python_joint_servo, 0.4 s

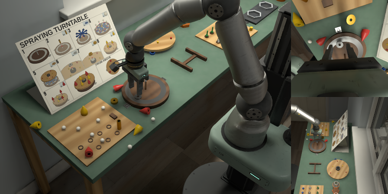R joints 59 20 -15 116 7 45 -68, 180 -418 70, 0 0 -100, -17 -98 0, 44. Torso joints 356. Camera 882 282 978, -53 -49 -69, -68 73 1
arm.servo_j([1.022, 0.346, -0.265, 2.026, 0.128, 0.786, -1.187])
arm.gripper.move(0.044)
torso.move(0.356)

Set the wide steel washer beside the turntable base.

arm.servo_j([1.083, 0.393, -0.222, 2.070, 0.136, 0.691, -1.219])
